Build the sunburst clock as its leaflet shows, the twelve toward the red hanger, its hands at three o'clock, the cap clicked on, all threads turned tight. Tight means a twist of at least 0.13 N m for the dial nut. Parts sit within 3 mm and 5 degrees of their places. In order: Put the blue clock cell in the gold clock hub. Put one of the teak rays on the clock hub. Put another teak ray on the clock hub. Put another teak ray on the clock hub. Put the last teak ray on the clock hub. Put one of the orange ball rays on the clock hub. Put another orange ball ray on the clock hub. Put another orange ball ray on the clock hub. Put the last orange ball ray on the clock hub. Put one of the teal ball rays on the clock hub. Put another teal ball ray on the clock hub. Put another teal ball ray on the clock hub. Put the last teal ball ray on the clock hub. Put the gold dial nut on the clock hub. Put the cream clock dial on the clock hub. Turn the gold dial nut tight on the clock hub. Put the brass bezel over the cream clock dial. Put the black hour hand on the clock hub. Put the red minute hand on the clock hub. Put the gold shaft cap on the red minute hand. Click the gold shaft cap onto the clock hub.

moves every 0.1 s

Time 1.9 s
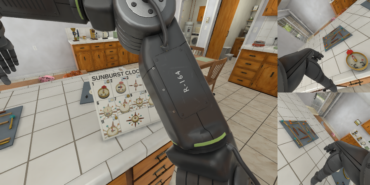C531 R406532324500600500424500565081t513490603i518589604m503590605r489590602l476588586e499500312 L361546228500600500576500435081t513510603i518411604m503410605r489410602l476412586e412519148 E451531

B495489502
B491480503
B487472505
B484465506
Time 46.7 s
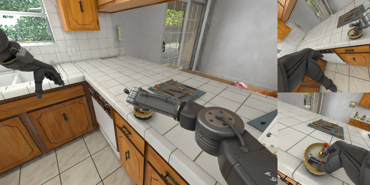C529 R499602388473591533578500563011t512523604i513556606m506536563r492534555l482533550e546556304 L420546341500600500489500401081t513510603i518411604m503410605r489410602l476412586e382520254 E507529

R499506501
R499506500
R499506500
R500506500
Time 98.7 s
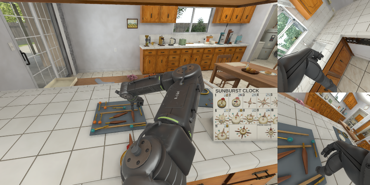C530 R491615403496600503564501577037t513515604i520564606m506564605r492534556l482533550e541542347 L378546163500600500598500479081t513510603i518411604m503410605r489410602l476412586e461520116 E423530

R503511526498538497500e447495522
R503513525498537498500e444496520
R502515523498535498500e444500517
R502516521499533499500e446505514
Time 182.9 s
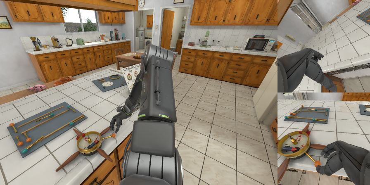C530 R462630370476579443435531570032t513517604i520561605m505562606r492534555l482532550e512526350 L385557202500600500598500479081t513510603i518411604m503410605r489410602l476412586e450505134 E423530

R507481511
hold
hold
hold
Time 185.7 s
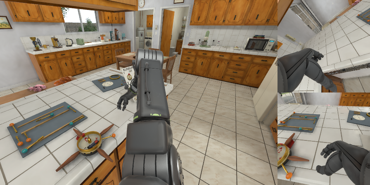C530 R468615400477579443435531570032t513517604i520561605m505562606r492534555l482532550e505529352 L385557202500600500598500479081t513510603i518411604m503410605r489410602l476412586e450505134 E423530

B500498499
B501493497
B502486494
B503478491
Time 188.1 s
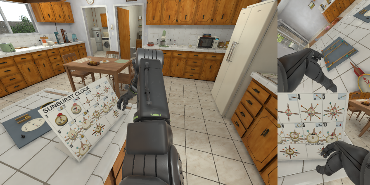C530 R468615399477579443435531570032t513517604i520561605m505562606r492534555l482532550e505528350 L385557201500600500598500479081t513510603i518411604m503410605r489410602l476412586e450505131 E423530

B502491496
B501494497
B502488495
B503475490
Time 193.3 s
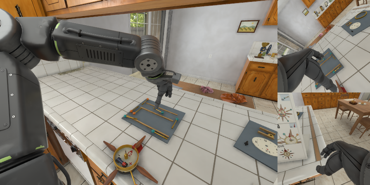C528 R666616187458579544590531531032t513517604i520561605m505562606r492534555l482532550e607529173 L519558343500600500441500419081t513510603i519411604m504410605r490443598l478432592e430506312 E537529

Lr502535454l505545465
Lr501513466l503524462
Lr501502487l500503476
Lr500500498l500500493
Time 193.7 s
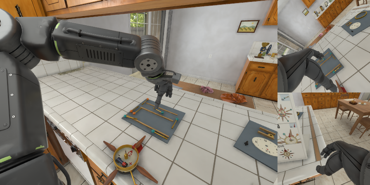C528 R666616187458579544590531531032t513517604i520561605m505562606r492534555l482532550e607529173 L519558343500600500441500419081t513511603i520411604m505410605r492466558l482467553e430506312 E537529

L496499500t500497501i500506501m500503500r500500498l500499496
L488497500t500491501i500512501m500509500
L479495501t500489501i500514501m500512500
L474493501t500489500i500512500m500512500r500500499
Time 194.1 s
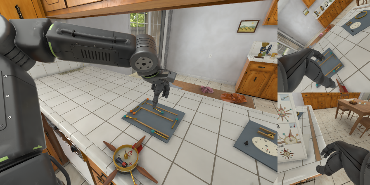C528 R665616187458579544590531531032t513517604i520561605m505562606r492534555l482532550e607529173 L515557344500600500441500419067t513501605i520424606m505420605r492466556l482467550e427507311 E537529

L475493501t500489500i500511500m500512500
L482495500t500488500i500511500m500512500
Lt500486500i500511500m500512500
Lt500488500i500505500m500511500
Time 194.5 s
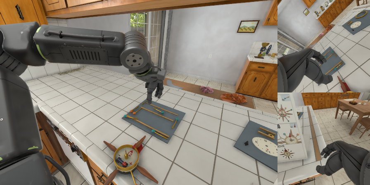C528 R666615187458579544590531531032t513517604i520561605m505562606r492534555l482532550e608529173 L511555344500600500441500419039t513487605i520437606m505434605r492466556l482467550e422510310 E537529

Lt500496500i500505500m500505500
Lt500497500m500504500
Lt500498499
Lt501487497i500507498m500507498r500500498l501500498
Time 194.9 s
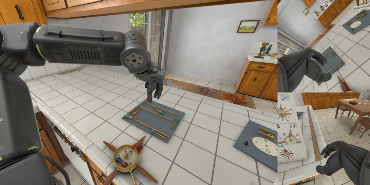C528 R666616187458579544590531531032t513517604i520561605m505562606r492534555l482532550e607529173 L510555344500600500441500419030t513482604i520440606m505440605r492466556l482467550e422510310 E537529

Lt500498500i500501500m500501500r500500499l501500500
Li500499500m500499500r500500501
Lr500500501
hold
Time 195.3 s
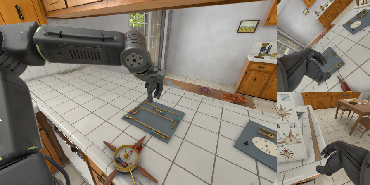C528 R666616187458579544590531531032t513517604i520561605m505562606r492534555l482532550e607529173 L511555344500600500441500419028t513481604i520440605m505440605r492466556l482467550e422510310 E537529

hold
L497499502500499499500t500501500
L492495510501496497500
L482489523501491494500
L468482540502484490500e478513495
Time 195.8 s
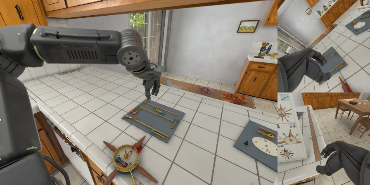C528 R666616187458579545590531531032t513517604i520561605m505562606r492534555l482532550e607529173 L508553348504600501446502416029t513481604i520440605m505440605r492466556l482467550e420511310 E537529

L451478557502476485500e470520492
L433477571502469481500e463528491
L415483581501464478500e459539492
L400496586499460476500e459550495
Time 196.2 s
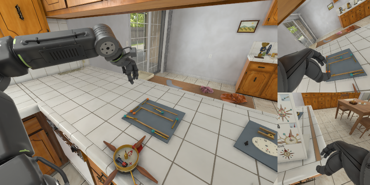C528 R666615187458579545590531531032t513517604i520561605m505562606r492534555l482532550e607529173 L487546371524597507479512403029t513482604i520440605m505440605r492466556l482467550e408520308 E537529

L391516586496457475500e463560499
L391540582493457476500e471568505
L402565576490459478500e484573514
L423587569487462481500e497575522
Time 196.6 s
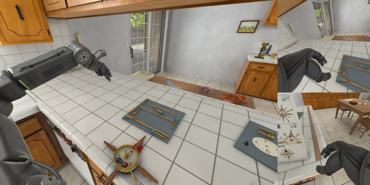C528 R666615187458579545590531531032t513517604i520561605m505562606r492534555l482532550e608529173 L454559398546587515527502404029t513482604i520440605m505440605r492466556l482467550e398541308 E537529

L451601561485467485500e513572529
L482604554485472491500e528566537
L509598546487478497500e541553541
L532582541490483503500e552539542
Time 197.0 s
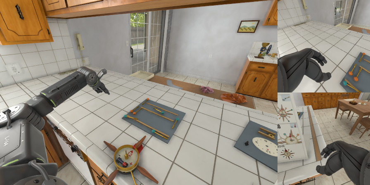C529 R666615187458579544590531531032t513517604i520561605m505562606r492534555l482532550e608529173 L447591415552584515553482417029t513482604i520440605m505440605r492466556l482467550e405564319 E537529

L546561536494488507500e558523542
L551539532498491511500e560509538
L549518528502493513500e558499533
L544501525505495514500e553494525
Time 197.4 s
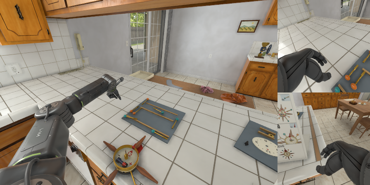C529 R666615187458579544590531531032t513517604i520561605m505562606r492534555l482532550e607529172 L462605426541590516563485424029t513482604i520440605m505440605r492466556l482467550e422569331 E537529

L536490521507496513500e546488521
L527485517507497511500e537487515
L518485512506497508500
L510489507505498505500
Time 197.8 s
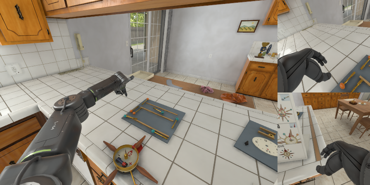C529 R665615186458579544590531531032t513517604i520561605m505562606r492534555l482532550e607529172 L470601432530593523567497425029t513482604i520440605m505440605r492466556l482467550e435565337 E537529

L504494503503499503500
hold
hold
hold
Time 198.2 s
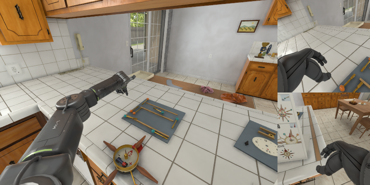C529 R666615187458579544590531531032t513517604i520561605m505562606r492534555l482532550e607529173 L471600433528593525567500426029t513482604i520440605m505440605r492466556l482467550e437565337 E537529

L499514499
L500529499
L500546499
L499555499
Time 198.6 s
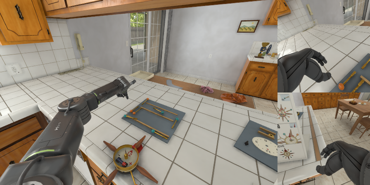C529 R666615187458579544590531531032t513517604i520561605m505562606r492534555l482532550e607529173 L471610433528593525567500426029t513482604i520440605m505440605r492466556l482467550e437568337 E537529

L499554499
L499545499
L499528499
L499514499
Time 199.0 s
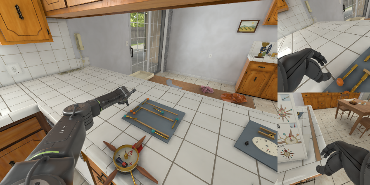C529 R666615186458579544590531531032t513517604i520561605m505562606r492534555l482532550e607529172 L471624433528593525567500426029t513482604i520440605m505440605r492466556l482467550e439574337 E537529

hold
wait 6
L500499499
hold
hold
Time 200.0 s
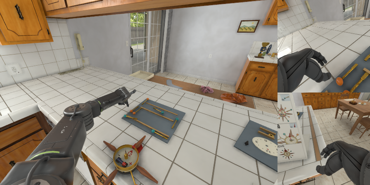C529 R666615187458579544590531531032t513517604i520561605m505562606r492534555l482532550e607529173 L471624433528593525567500426029t513482604i520440605m505440605r492466556l482467550e439574337 E537529

L508507494
L516516490e506504500
L522524488
L521527491
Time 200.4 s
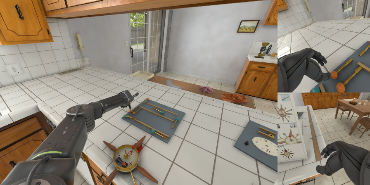C529 R666615187458579544590531531032t513517604i520561605m505562606r492534555l482532550e607529173 L477630430528593525567500426029t513482604i520440605m505440605r492466556l482467550e441576337 E537529

L517526496
L511523500
L505516501
hold
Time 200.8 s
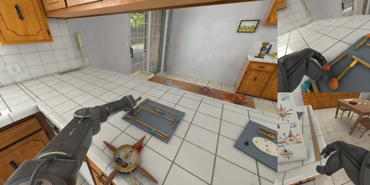C529 R665615186458579544590531531032t513517604i520561605m505562606r492534555l482532550e607529172 L480637430528593525567500426029t513482604i520440605m505440605r492466556l482467550e446579337 E537529

hold
hold
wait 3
Lt500495500i500505500m500505500
hold
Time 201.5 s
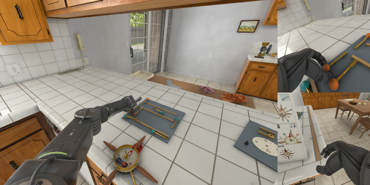C529 R666615187458579544590531531032t513517604i520561605m505562606r492534555l482532550e607529172 L481637430528593525567500426028t513481604i520441605m505440605r492466556l482467550e447580337 E537529

Li500505500
Lt500496500i500505500m500505500
Lt500496500i500505500m500505500
Lt500499500i500501500m500505500
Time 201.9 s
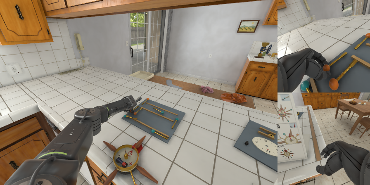C529 R666615187458579544590531531032t513517604i520561605m505562606r492534555l482532550e607529172 L481637430528593525567500426018t513477605i520446606m505446605r492466556l482467550e447580337 E537529

Lt500497499i500502499m500501499
Lt501490497i499505498m500503498r500500498l500500499
Lt501483495i499508498m500506497l500500498
Lt502482494i499509497m499507497r500500497
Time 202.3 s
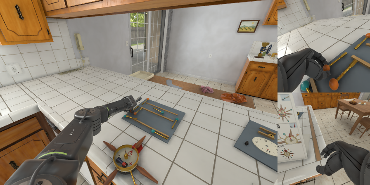C529 R666615187458579544590531531032t513517604i520561605m505562606r492534555l482532550e607529172 L481637430528593525567500426016t513476604i520447605m505447605r492466554l482467549e447580337 E537529

Lm499508497l501500498
Li498510497r500500498l501500498
Lr500500498
Lr500500498l500500498
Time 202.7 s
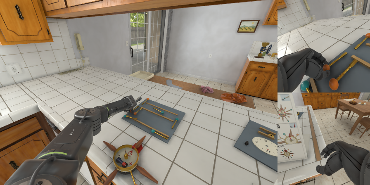C529 R666615186458579544590531531032t513517604i520561605m505562606r492534555l482532550e607529172 L481637430528593525567500426015t513475604i520447605m505447605r492466552l483467547e447580337 E537529

hold
Lr500500498l500500498
Ll501501500
hold
Lr500499499
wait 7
L499487499
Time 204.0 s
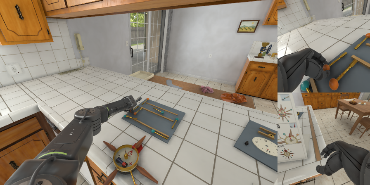C529 R666615187458579544590531531032t513517604i520561605m505562606r492534555l482532550e607529172 L481637430528593525567500426015t513475604i520447606m505447605r492466549l483468546e447580337 E537529

L499475498500501500500
L497469492500507499500
L494471484500514499500
L491480477501523498500
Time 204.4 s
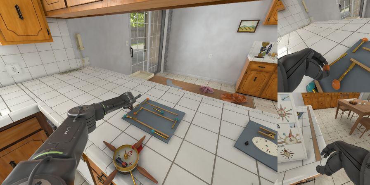C529 R665615186458579544590531531032t513517604i520561605m505562606r492534555l482532550e607529172 L480629428529593524562500422015t513475604i520447606m505447605r492466549l483468546e440576337 E537529

L489488473501531498500
L488495470500536498500
L488497467500538497500e454486482
L488498466500538497500
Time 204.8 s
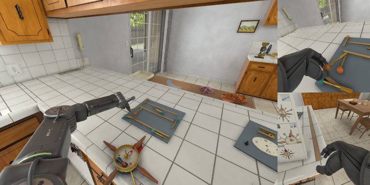C529 R666615187458579544590531531032t513517604i520561605m505562606r492534555l482532550e607529173 L478626419537592512530500405015t513475604i520447606m504447605r492466549l483468546e423573331 E537529

L487497465499538497500
L487498466499538497500
L487497466499538497500
L488497467499538497500
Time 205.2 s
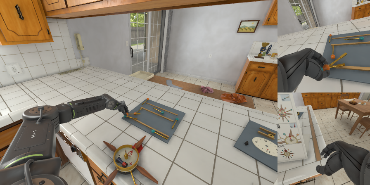C528 R666615187458579544590531531032t513517604i520561605m505562606r492534555l482532550e607529173 L474626407541591494489498401015t513475604i520447606m504447605r492466549l483468546e413569325 E537529

L489497467499539497500
L490497467499539496500
L490497466499539496500
L490497466498539496500
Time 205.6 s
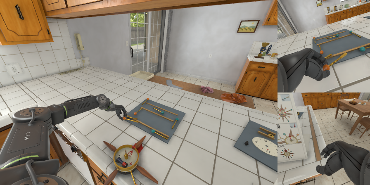C529 R666615187458579544590531531032t513517604i520561605m505562606r492534555l482532550e608529173 L471626397537590478453498412015t513475604i520447606m504447605r492466549l483468546e409569323 E537529

L490497466498539497500
L490497466498539498500
L491498466498539498500
L492499468497539499500
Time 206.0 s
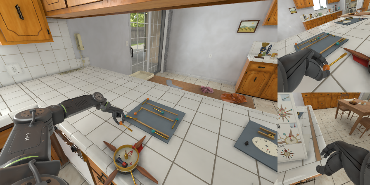C529 R666615187458579544590531531032t513517604i520561605m505562606r492534555l482532550e608529173 L468625384524589461417498444015t513475604i520447606m504447605r492466549l483468546e410570323 E537529

L492501471497537499500
L494510475497529499500
L494520479498520500500
L496529485
